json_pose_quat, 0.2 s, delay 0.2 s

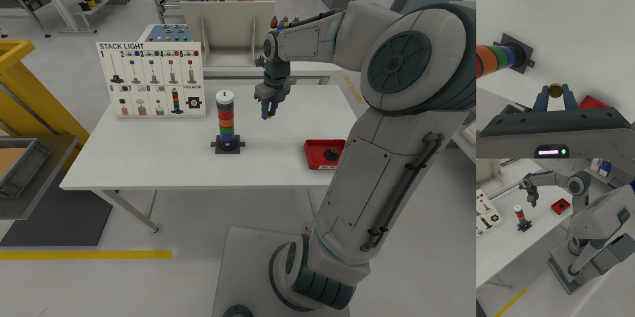R 520 131 931, 0 1 -100, 67 -74 -1, 27. Base. Head 9 54. Camera -4 161 1373, 58 9 -81, 15 -99 0
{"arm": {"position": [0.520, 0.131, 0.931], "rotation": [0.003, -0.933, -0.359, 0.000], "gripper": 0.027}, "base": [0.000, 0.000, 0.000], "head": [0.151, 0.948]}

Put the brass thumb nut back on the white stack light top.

{"arm": {"position": [0.519, 0.133, 1.027], "rotation": [0.002, -0.693, -0.721, 0.000], "gripper": 0.018}}
